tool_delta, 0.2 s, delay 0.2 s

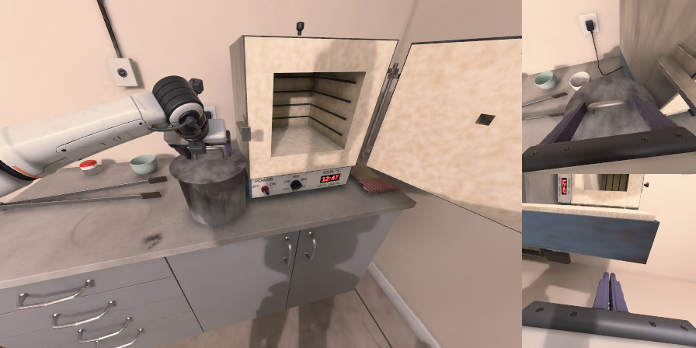R 706 16 316, -20 17 96, -2 -98 17, 3. L -161 238 485, -10 70 70, 99 0 14, 110. Head -13 33. Camera 449, 0 54 84, 100 0 0

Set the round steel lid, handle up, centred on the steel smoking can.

R517499492500500500504 L502499480500499499500
